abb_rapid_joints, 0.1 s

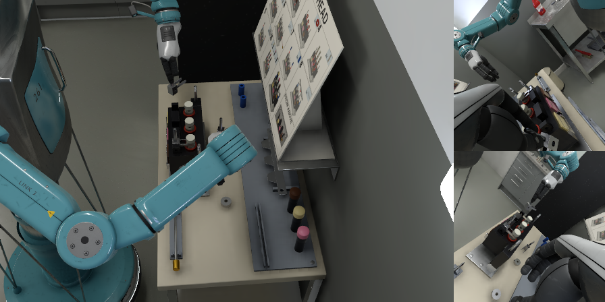R joints 64 39 -47 83 93 -86 -55, 505 -194 219, 0 0 -100, 1 100 0, 32, tips 15 23 124, 24 70 125, 7 71 125. L joints 58 55 -59 115 93 -60 -37, 408 143 196, 6 -10 -99, -8 99 -10, 0, tips 15 -38 125, 16 -57 126, 7 -45 65. Torso joints 359. Base. Camera 447 -846 1075, 7 64 -77, 100 -9 2
T_ROB_R: MoveAbsJ [63.6,39.1,-46.9,83.2,93.2,-86.1,-55.2], vmax, fine, tool0;
T_ROB_R: g_MoveTo 32.3;
T_ROB_R: Set_thumb [15.2,23.3,124.1];
T_ROB_R: Set_index [23.7,70.5,125.2];
T_ROB_R: Set_middle [6.7,70.6,125.4];
T_ROB_L: MoveAbsJ [57.7,54.7,-59.0,115.0,92.8,-60.4,-37.2], vmax, fine, tool0;
T_ROB_L: g_MoveTo 0.0;
T_ROB_L: Set_thumb [15.2,-38.1,124.6];
T_ROB_L: Set_index [16.4,-56.7,125.5];
T_ROB_L: Set_middle [6.6,-44.7,64.7];
Set_torso [358.8];
Set_base [0.0,0.0,0.0];

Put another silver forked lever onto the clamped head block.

T_ROB_R: MoveAbsJ [63.4,39.1,-47.0,83.1,93.1,-86.0,-55.3], vmax, fine, tool0;
T_ROB_R: g_MoveTo 32.4;
T_ROB_R: Set_thumb [14.8,23.4,123.9];
T_ROB_R: Set_index [23.8,70.7,125.3];
T_ROB_R: Set_middle [6.7,70.5,124.7];
T_ROB_L: MoveAbsJ [61.1,47.7,-60.6,111.7,100.7,-66.9,-49.2], vmax, fine, tool0;
T_ROB_L: Set_thumb [16.0,-45.1,122.6];
T_ROB_L: Set_index [17.3,-49.8,123.4];
T_ROB_L: Set_middle [6.6,-44.7,64.5];
Set_torso [359.9];
Set_base [-0.2,0.0,0.0];
